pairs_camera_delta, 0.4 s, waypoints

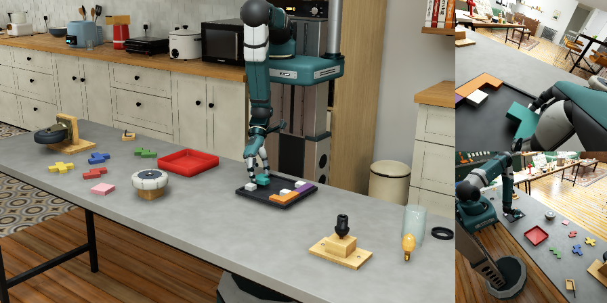R 110 82 1795, 27 96 8, -68 24 -69, 36, tips 15 12 124, 16 80 125, 6 45 63. Base. Camera 1561, -1 -95 -33

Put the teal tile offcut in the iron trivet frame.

position x=-1 y=+3 z=+2 rotation rx=+0.3 ry=-0.3 rz=+0.1 grip=-15 thumb thumb_x=+2 thumb_y=+17 thumb_z=-2 index index_x=+1 index_y=-17 index_z=-3 middle middle_x=+0 middle_y=+0 middle_z=+0 | base forward=+0 left=+0 turn_left=+0.0
